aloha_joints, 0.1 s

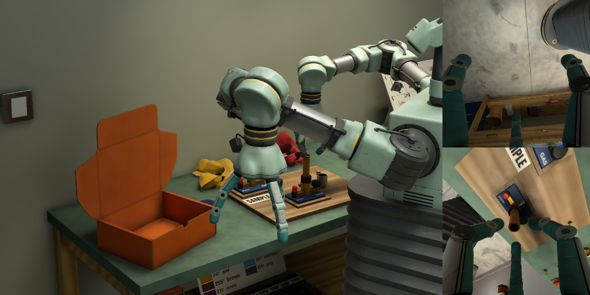R joints 106 45 -102 111 -112 103 -61, 462 -216 172, 0 0 -100, 5 -100 0, 45, tips 0 -31 147, 26 15 146, -26 15 147. L joints 113 20 62 105 18 128 91, 183 581 334, 0 0 -100, 0 -100 0, 142, tips 0 82 147, 71 -41 147, -71 -41 147. Torso joints 393. Base. Camera -419 1669 913, 50 -80 -33, -85 -53 0
[1.971, 0.349, 1.081, 1.834, 0.313, 2.233, 1.589, 1.00, 0.000, 0.082, 0.147, 0.071, -0.041, 0.147, -0.071, -0.041, 0.147, 1.852, 0.784, -1.787, 1.937, -1.957, 1.792, -1.057, 0.32, 0.000, -0.031, 0.147, 0.026, 0.015, 0.146, -0.026, 0.015, 0.147, 0.393, 0.000, 0.000, 0.000]

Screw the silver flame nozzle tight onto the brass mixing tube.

[1.970, 0.348, 1.081, 1.834, 0.313, 2.234, 1.589, 1.00, 0.000, 0.082, 0.147, 0.071, -0.041, 0.147, -0.071, -0.041, 0.147, 1.937, 0.828, -1.812, 1.915, -1.915, 1.839, -1.308, 0.32, 0.000, -0.031, 0.147, 0.027, 0.016, 0.146, -0.027, 0.015, 0.147, 0.393, 0.000, 0.000, 0.000]
